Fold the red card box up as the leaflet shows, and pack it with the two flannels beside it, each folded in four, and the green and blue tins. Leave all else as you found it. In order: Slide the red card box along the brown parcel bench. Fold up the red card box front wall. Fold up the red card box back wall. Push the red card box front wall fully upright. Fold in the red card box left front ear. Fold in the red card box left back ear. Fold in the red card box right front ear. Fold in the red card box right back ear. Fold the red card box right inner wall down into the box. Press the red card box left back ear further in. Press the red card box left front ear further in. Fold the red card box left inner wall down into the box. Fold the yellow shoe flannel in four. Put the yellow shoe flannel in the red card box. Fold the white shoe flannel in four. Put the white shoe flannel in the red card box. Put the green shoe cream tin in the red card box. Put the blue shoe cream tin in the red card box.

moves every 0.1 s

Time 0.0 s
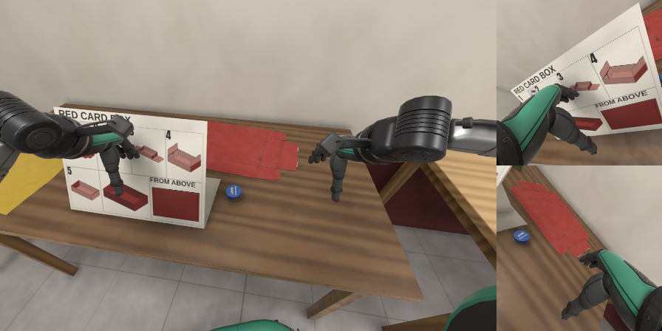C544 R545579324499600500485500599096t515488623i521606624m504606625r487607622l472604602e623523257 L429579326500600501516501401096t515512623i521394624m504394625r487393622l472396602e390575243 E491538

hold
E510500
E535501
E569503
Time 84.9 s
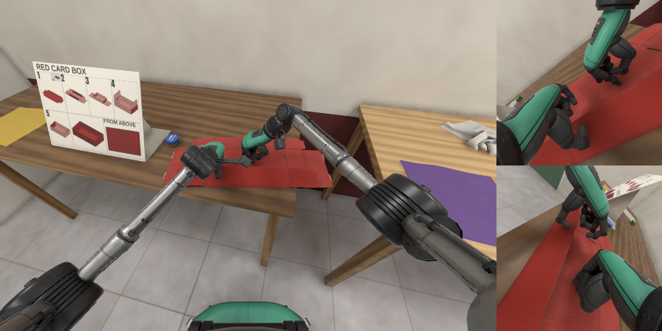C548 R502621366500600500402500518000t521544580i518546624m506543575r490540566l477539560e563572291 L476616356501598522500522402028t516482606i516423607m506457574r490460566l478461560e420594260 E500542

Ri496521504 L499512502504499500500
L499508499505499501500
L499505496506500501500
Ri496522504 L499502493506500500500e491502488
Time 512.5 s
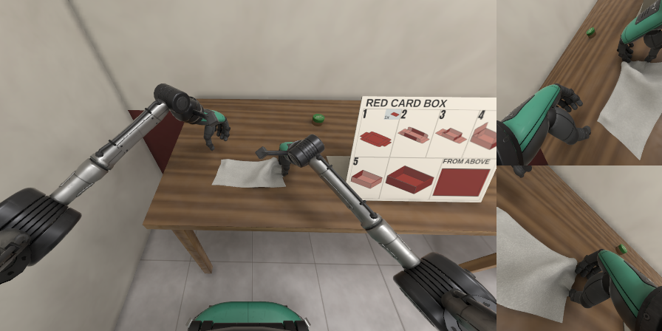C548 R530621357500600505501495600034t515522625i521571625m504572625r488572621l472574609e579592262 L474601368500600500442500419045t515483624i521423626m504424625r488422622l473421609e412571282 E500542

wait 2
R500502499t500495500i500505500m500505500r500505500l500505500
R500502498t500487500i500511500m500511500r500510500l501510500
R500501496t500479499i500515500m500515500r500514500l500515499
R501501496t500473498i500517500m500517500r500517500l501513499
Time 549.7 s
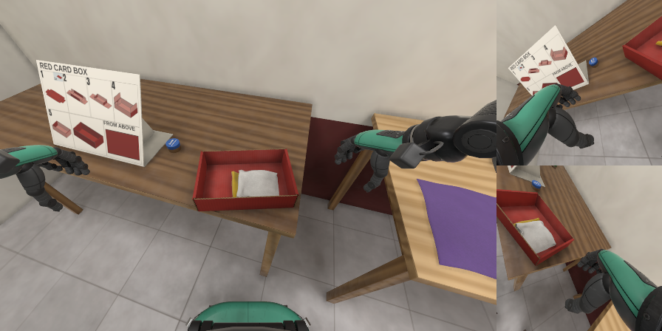C548 R561581318500600500463500593072t515503624i521590625m504591625r488591621l472592608e611578238 L402581307500600500505500400077t515499624i521408625m504408625r488407622l473410609e376515206 E500542

R505499498500505500500 L489499489500494501500
R502499499
hold
hold
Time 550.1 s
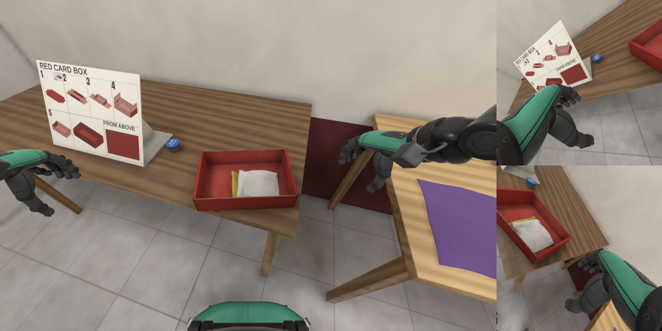C548 R562581318500600500466500594072t515503624i521590625m504591625r488591621l472592608e611578236 L400581306500600500508500400077t515499624i521408625m504408625r488407622l473410609e378513202 E500542

L500500500
B500501499
B500504498
B499507497
B499510496
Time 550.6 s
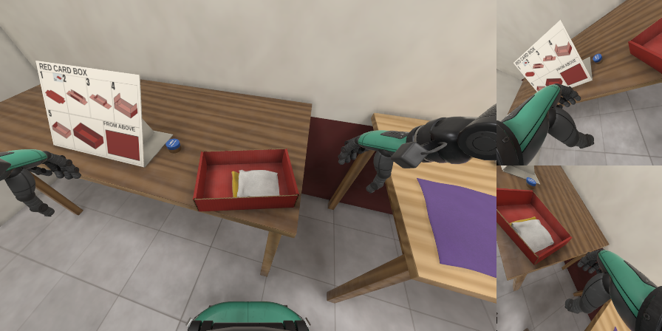C548 R561581318500600500466500594072t515503624i521590625m504591625r488591621l472592608e611578236 L400581306499600500508500400077t515499624i521408625m504408625r488407622l473410609e377513202 E500542

B498512494
B498515493
B498517492
B498520490
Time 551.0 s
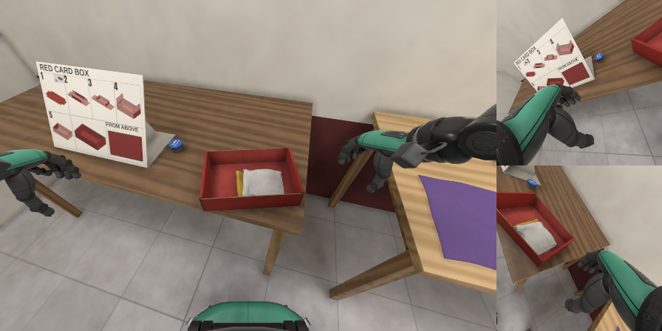C548 R561581318500600500466500594072t515503624i521590625m504591625r488591621l472592608e611578237 L400581306499600500508500400077t515499624i521408625m504408625r488407622l473410609e377513202 E500542

B498522489
B497525488
B497528487
B497530485
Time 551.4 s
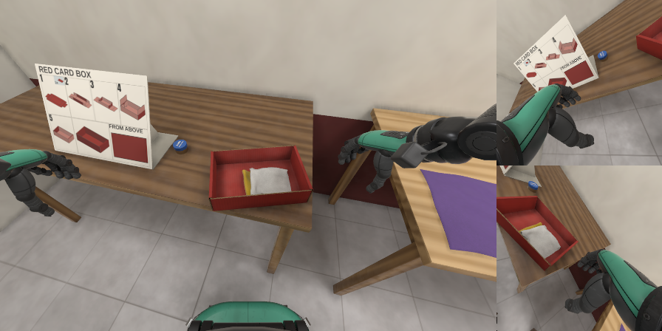C548 R561581318500600500466500594072t515503624i521590625m504591625r488591621l472592608e611578236 L400581306499600500508500400077t515499624i521408625m504408625r488407622l473410609e377513202 E500542

B497532484
B496534483
B496537483
B496539482
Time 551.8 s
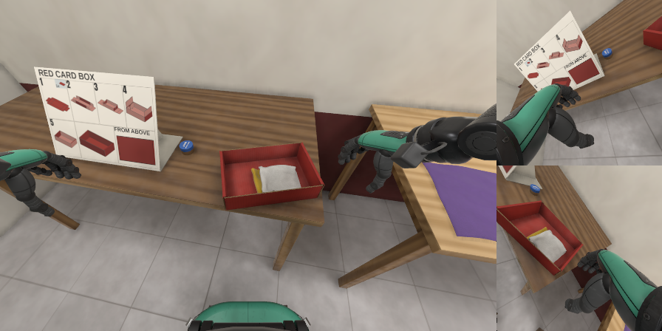C548 R561581318500600500466500594072t515503624i521590625m504591625r488591621l472592608e611578236 L400581306499600500508500400077t515499624i521408625m504408625r488407622l473410609e377513202 E500542

B496541480
B496543479
B495545478
B495546478
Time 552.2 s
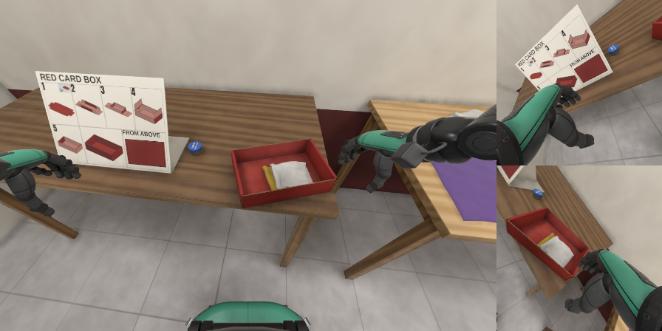C548 R561581318500600500466500594072t515503624i521590625m504591625r488591621l472592608e611578236 L400581306499600500508500400077t515499624i521408625m504408625r488407622l473410609e377513202 E500542

B495548477
B495550476
B495551475
B495552475
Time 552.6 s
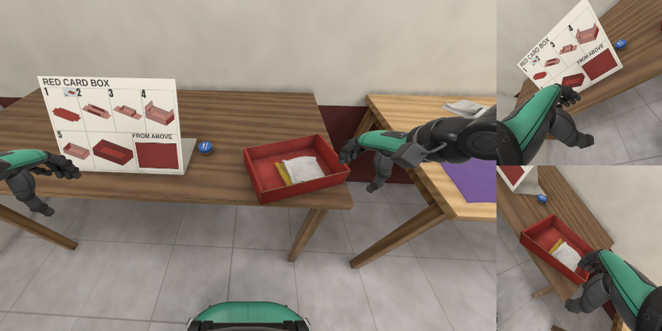C548 R561581318500600500466500594072t515503624i521590625m504591625r488591621l472592608e611578236 L400581306500600500508500400077t515499624i521408625m504408625r488407622l473410609e378513202 E500542

B495554474
B495555473
R499500500 B495556473
B495557473
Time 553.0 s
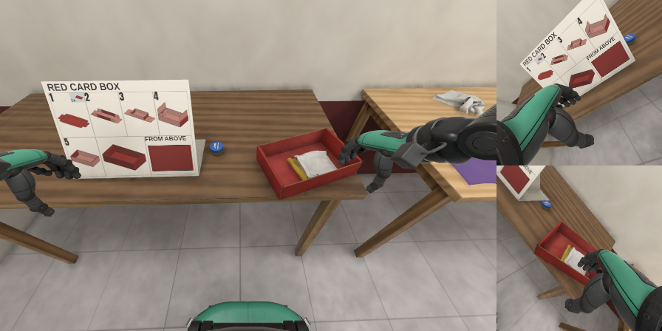C548 R561581318500600500466500594072t515503624i521590625m504591625r488591621l472592608e608578235 L400581306500600500508500400077t515499624i521408625m504408625r488407622l473410609e374513203 E500542

B495557472
B494558472
B494559472
B494559472
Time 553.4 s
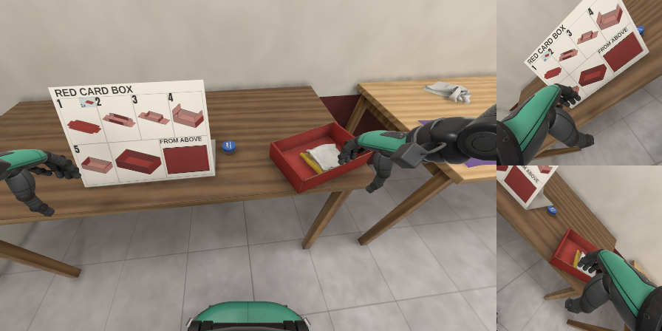C548 R561581318500600500466500594072t515503624i521590625m504591625r488591621l472592608e611578236 L400581306499600500508500400077t515499624i521408625m504408625r488407622l473410609e377513202 E500542

B495559471
B495559471
B495559471
B494559472
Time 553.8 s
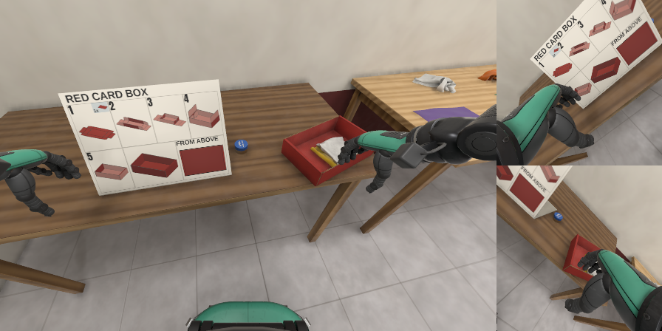C548 R561581318500600500466500594072t515503624i521590625m504591625r488591621l472592608e611578236 L400581306500600500508500400077t515499624i521408625m504408625r488407622l473410609e378513202 E500542

B494559472
B494559472
B495558472
B495557472
